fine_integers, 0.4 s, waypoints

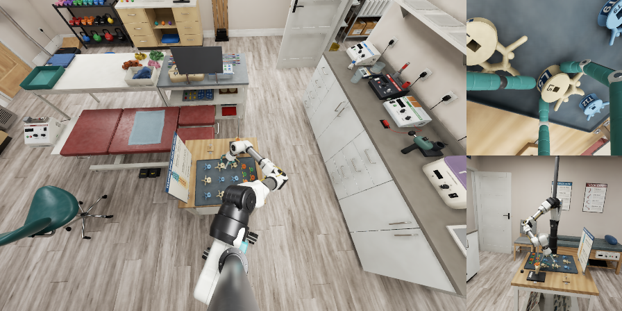R 263 -561 817, 31 21 -93, 77 52 38, 44, tips 0 -18 168, 29 15 200, -30 16 201. Base. Head -69 61. Camera -7 -73 2030, 17 -44 -88, -94 -35 0
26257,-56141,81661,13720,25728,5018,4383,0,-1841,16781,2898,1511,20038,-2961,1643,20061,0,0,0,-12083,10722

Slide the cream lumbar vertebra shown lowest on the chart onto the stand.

25873,-56908,88606,13838,25666,5007,2887,0,-1838,16786,1131,1386,19726,-1172,1427,19745,-3,-6,0,-12089,10721
